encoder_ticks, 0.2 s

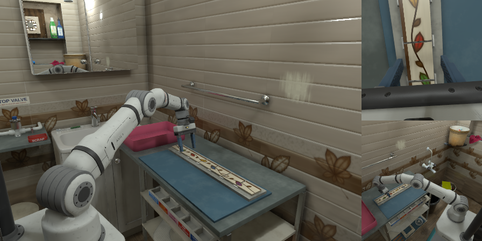R joints -21 62 47 -14 80 126, 733 206 59, -5 -27 -96, -98 19 0, 68. Torso joints 481. Camera -126 -623 560, 67 69 -28, 71 -70 -1
1806,2751,2583,1890,2958,3477,68,481

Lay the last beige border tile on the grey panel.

1795,2682,2657,1888,2954,3489,108,481
